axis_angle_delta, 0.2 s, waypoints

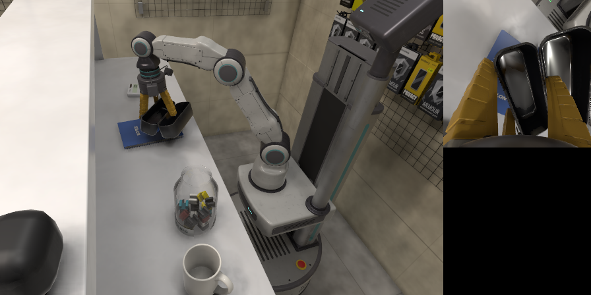R 442 -201 76, -8 4 -100, -81 58 9, 90. Camera 540 661 643, -29 -71 -64, -94 32 7

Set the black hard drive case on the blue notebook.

position: -0.1 -0.7 -1.4; rotation: 0.33 0.41 0.85 7.6; gripper: 8.1
